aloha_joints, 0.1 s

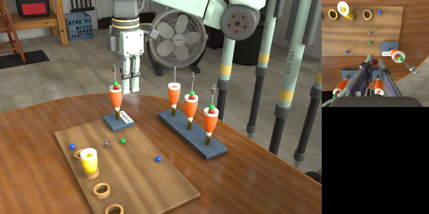R joints 58 103 -77 116 -73 96 -115, 650 11 922, 1 0 -100, -10 -99 0, 12. Torso joints 610. Base. Camera 1004 630 1258, -52 -70 -49, -80 59 1
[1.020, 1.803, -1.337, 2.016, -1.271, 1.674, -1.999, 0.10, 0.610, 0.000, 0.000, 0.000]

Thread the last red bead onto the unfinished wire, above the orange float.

[1.072, 1.829, -1.256, 2.109, -1.188, 1.699, -1.935, 0.08, 0.610, 0.000, 0.000, 0.000]
